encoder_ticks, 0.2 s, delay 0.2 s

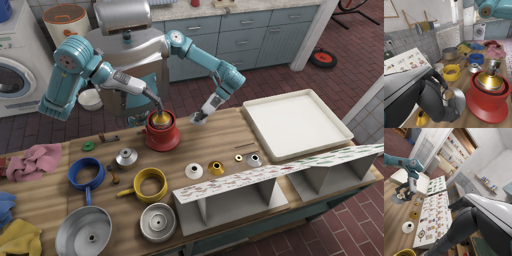R joints 114 23 -40 72 84 -99 1, 558 -121 1274, 11 13 -99, 64 75 17, 96, tips 15 -12 123, 21 106 124, 4 106 125. L joints 75 39 -39 94 100 -88 6, 494 135 1030, -40 -30 -87, -61 79 0, 19, tips 17 -23 107, 17 -69 108, 6 -45 62. Torso joints 237. Base. Camera 1018 -246 1767, -51 35 -79, 52 85 4
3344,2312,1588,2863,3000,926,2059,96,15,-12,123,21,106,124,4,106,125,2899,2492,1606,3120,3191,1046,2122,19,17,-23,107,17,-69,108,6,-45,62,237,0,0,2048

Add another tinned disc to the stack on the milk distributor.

3343,2312,1588,2863,3000,926,2059,96,15,-12,123,21,106,124,4,106,125,2974,2414,1595,3213,3230,1016,2253,3,17,-29,105,18,-62,106,6,-45,62,237,0,0,2048
